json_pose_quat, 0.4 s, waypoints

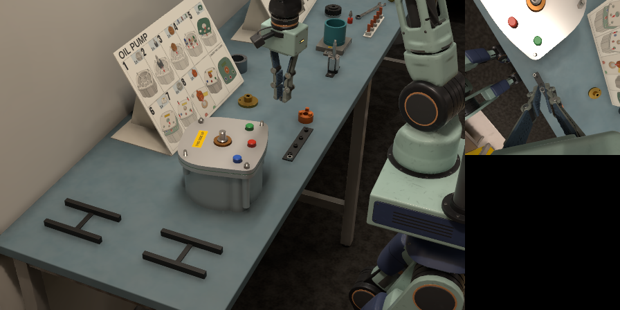R 405 -145 187, 0 -1 -100, 98 -22 0, 12. Base. Camera -125 1283 1101, 34 -73 -59, -91 -42 -1
{"arm": {"position": [0.405, -0.145, 0.187], "rotation": [0.002, 0.780, 0.626, -0.002], "gripper": 0.012}, "base": [0.000, 0.000, 0.000]}

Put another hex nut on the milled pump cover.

{"arm": {"position": [0.425, -0.072, 0.192], "rotation": [-0.002, 0.718, 0.696, 0.000], "gripper": 0.007}}
